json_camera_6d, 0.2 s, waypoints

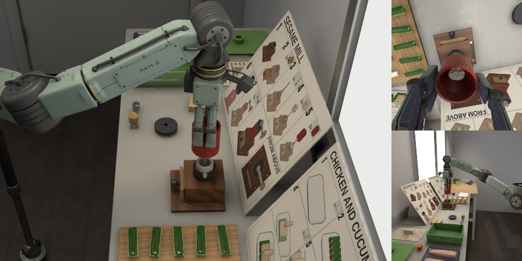R 23 -5 1212, -2 74 67, 15 -66 74, 57. Base. Camera 1006, 2 -74 -67
{"arm": {"position": [0.023, -0.005, 1.212], "rotation": [-0.989, -0.116, 0.092, 0.146, -0.661, 0.736], "gripper": 0.057}, "base": [0.000, 0.000, 0.000]}

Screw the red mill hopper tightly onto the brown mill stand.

{"arm": {"position": [0.022, 0.034, 1.247], "rotation": [-0.989, -0.116, 0.091, 0.146, -0.663, 0.734], "gripper": 0.049}, "base": [0.000, 0.000, 0.000]}
